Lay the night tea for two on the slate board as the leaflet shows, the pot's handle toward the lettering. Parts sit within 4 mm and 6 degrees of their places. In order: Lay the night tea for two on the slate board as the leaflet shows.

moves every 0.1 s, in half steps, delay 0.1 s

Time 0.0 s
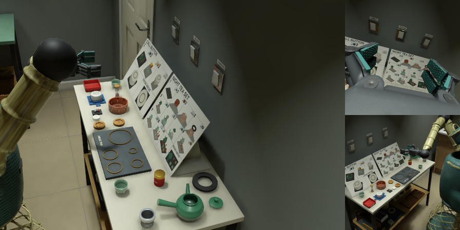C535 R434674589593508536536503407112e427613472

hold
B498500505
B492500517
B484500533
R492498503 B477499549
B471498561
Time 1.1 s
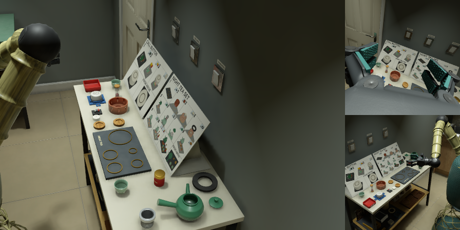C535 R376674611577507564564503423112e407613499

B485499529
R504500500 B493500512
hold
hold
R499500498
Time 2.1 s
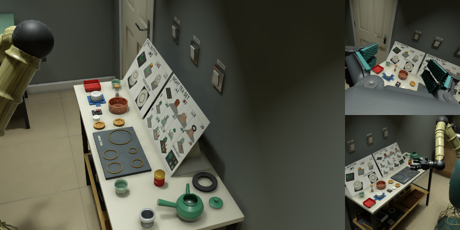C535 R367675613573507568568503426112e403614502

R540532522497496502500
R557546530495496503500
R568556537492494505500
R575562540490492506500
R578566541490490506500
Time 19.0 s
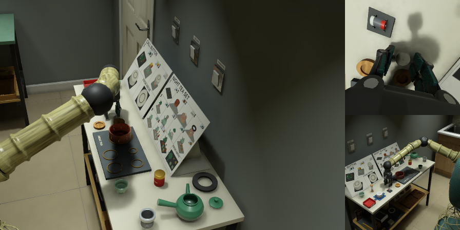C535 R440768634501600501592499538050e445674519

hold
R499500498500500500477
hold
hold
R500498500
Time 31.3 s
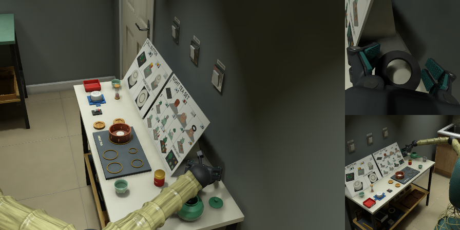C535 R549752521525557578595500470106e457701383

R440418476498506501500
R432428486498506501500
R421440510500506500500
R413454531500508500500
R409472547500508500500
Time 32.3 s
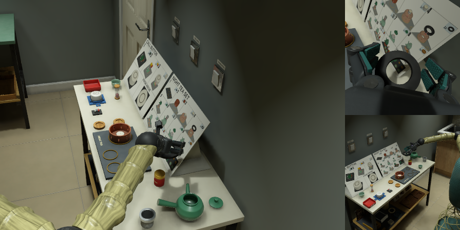C535 R508731535536558573590500456106e451685380

R423508572500510500500
R423510572500510500500
R423512572500508500500
R425510573500508500500e532490577
R425512573501508502500
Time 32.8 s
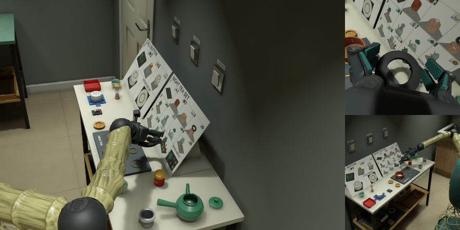C535 R488734555543558569585499448106e459679399

R426512575501508502500
R427512576502508499500
R429514578500508500500
R432518580500506500500
R440522580500506500500
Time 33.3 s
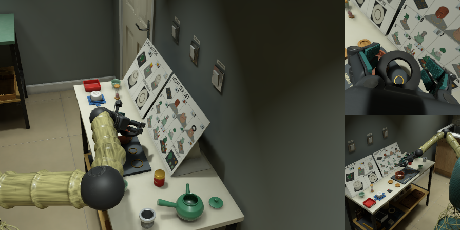C535 R469738576548558566581500441106e466675427

R450528571500504500500
R462530557500504500500
R478528533
R490524514
R497520502
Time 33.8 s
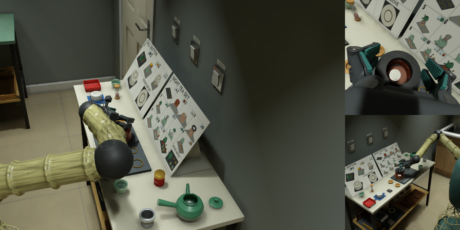C535 R459747591550558564579500438106e469677446

R499512498
R499506498
R497504499
hold
hold
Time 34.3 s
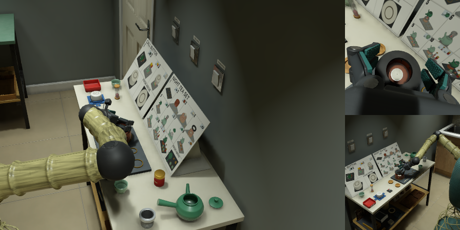C535 R458750591550558564579500438106e469679447

hold
hold
R500502500
R500506500
R500508500
R499506498
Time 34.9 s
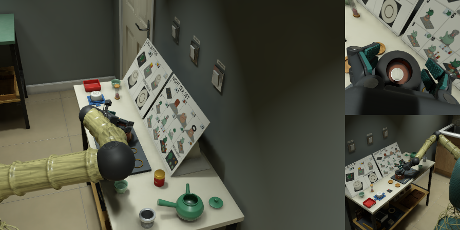C535 R459751591550558564579500438106e469680447

R499506498
R499506498500502500500
R498506501
R498504501
hold
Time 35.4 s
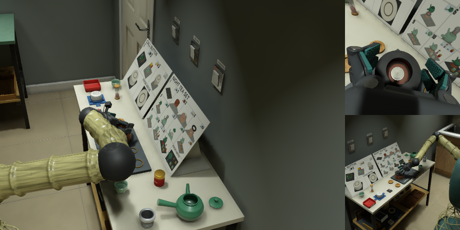C535 R459753591551558564578500438106e470681448

hold
hold
R498500501500500500510
hold
hold
hold
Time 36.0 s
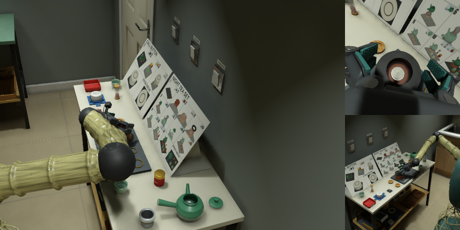C535 R459753591551558564578500438112e470681448

hold
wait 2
R500488500
R502474496
R512466481
R525466461500502500500
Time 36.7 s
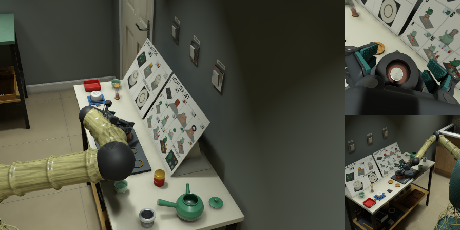C535 R460749590551558564578500438112e469679445

R542472438500506500500e495498425
R555478423500508500496
R562486414500510500500
R561490412500510500491
R559490413499510498500
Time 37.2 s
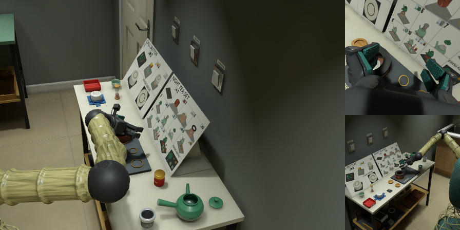C535 R474744569555557560574500432103e466679420

R561492412499512498493
R562490414502512499500
R562490414502514499494
R561492412500514500500
R562490414500514500494e471526419
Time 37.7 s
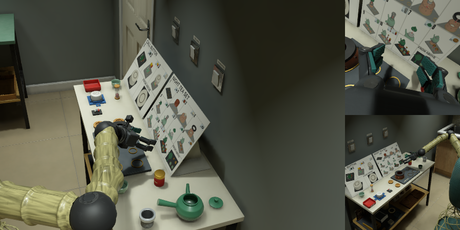C535 R491741545562557554566500425090e460684396

R562490414500514500500e470530422
R562490414499514498500
R559490413499514498497
R559492413500514500500
R561490412500512500500
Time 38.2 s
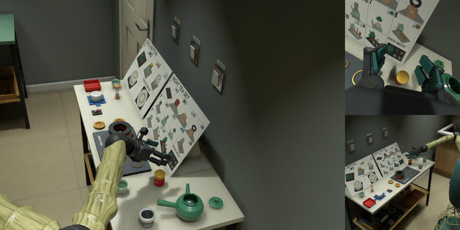C535 R507739521568556546556500417080e451692376

R562490414500512500500
R560492415502512499500
R562490414501512497500
R561492412499510498500
R559494413500510500500
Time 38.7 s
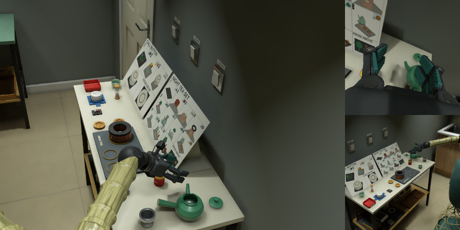C535 R524737497573556540547501412080e441700361

R552500425500508500500
R543506437500506500500
R528514459499504498500
R515518479499504498500
R504516495
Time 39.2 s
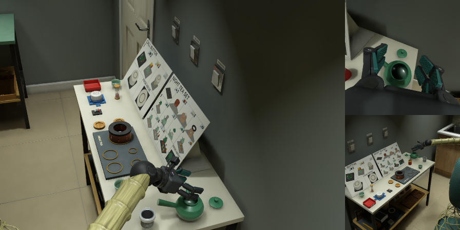C535 R534740482575556536543500410080e435706355

R500512500
R498508501
R498506501
hold
hold
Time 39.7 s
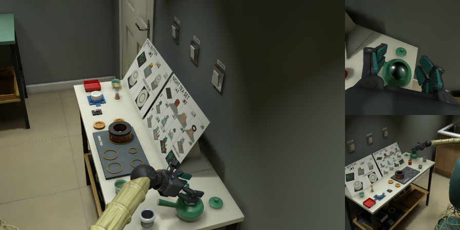C535 R534742482575556536543500410080e435706355

hold
R503512501
R504526500
R504530500
R502524499
R500516500
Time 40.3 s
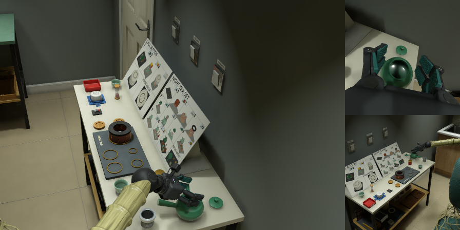C535 R535747482575556536543500410080e436707355

R498512501
hold
hold
hold
R498498501500500500471
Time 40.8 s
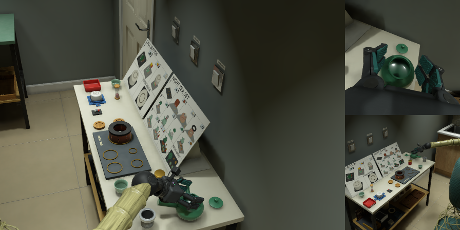C535 R535750482575556536543500410080e436707355

hold
hold
hold
hold
hold
R498486501
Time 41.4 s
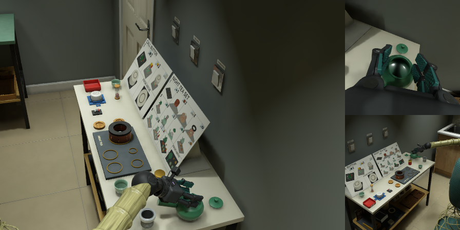C535 R535750482575556536543500410061e436707355

R498470504500498500500
R491444513
R480426524500498500500
R463424547500496500500
R450434567500496500500e524470530
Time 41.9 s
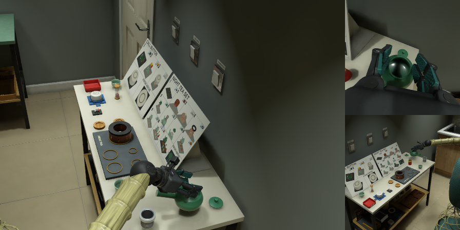C535 R531736487574556537545501411061e437703357

R441450579499496498500e530468536
R437466584500494500500
R437476587500492500500
R433484589500492500500
R433490589500494500500
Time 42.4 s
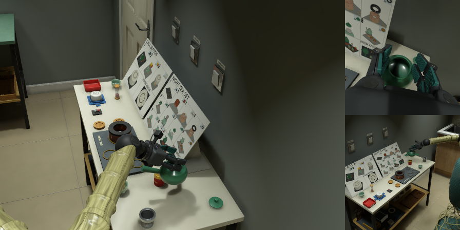C535 R515727510572556541549500413061e446693369

R432492590500492500500
R433494589500492500500
R433494589500492500500
R433494589500492500500
R430492589500492500500e530466578
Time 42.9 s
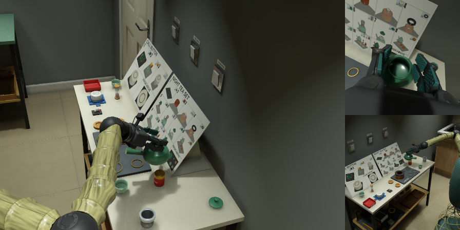C535 R497726534570555546555500416061e455681388

R430492589500492500500
R433494589501492502500
R433494589500492500500
R433494589500492500500
R433492589500492500500
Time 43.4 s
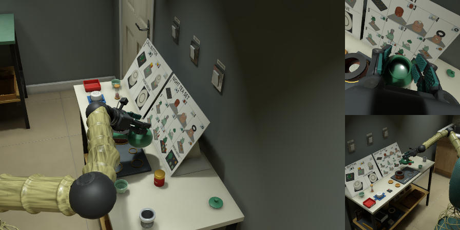C535 R479724558566556550560500420061e461671413

R435494588500494500500
R433496589500494500500e512478601
R434498586500494500500e507482602
R440502578
R448508568502496499500
